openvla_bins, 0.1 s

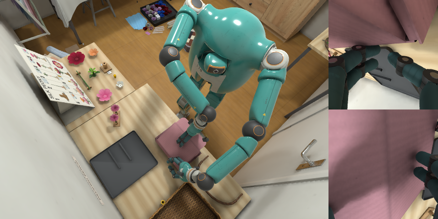R 118 153 978, -29 57 77, -73 39 -56, 83, tips 0 -49 146, 12 51 147, -12 50 147. L 33 285 959, -58 -6 81, -4 100 4, 11, tips 0 15 146, 12 -12 146, -12 -14 146. Base. Camera 1050, 7 -43 -90

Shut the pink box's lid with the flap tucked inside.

125 131 128 124 123 129 158 128 128 128 128 128 128 128 128 128 128 128 128 128 128 128 24 128 128 128 128 128 128 128 128 128 128 128 128
